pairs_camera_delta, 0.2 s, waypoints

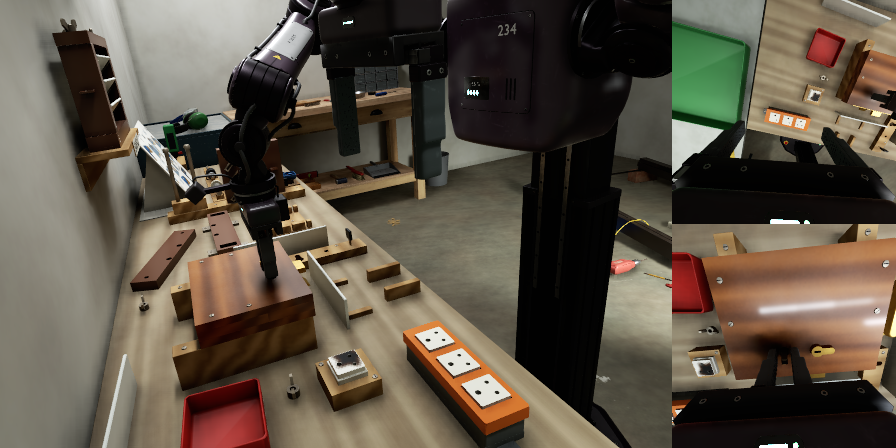R -110 70 731, 11 92 37, -34 -32 88, 19. L 42 -65 395, 11 92 37, -48 -28 83, 110. Base. Camera 445, -11 -92 -37

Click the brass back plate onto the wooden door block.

R: position x=-1 y=-11 z=-4 rotation rx=-0.1 ry=+0.0 rz=+0.0 | L: position x=+0 y=+0 z=+0 | base forward=+0 left=+0 turn_left=+0.0
